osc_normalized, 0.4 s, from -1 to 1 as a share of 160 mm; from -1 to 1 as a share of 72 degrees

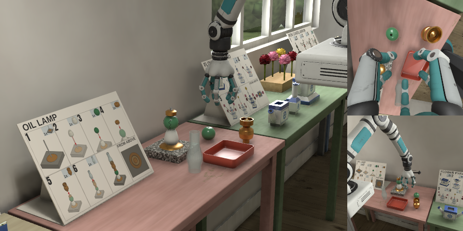R 565 -162 190, 0 0 -100, -79 62 0, 70, tips 0 -43 147, 41 -13 146, 25 35 146, -25 34 147, -41 -13 146. Camera -245 1483 687, 50 -81 -29, -85 -52 -1

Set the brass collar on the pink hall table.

[0.369, 0.470, 0.167, 0.002, 0.001, 0.104, 0.11, 0.000, 0.000, 0.000, 0.000, 0.000, 0.000, 0.000, 0.000, 0.000, 0.000, 0.000, 0.000, 0.000, 0.000, 0.000]
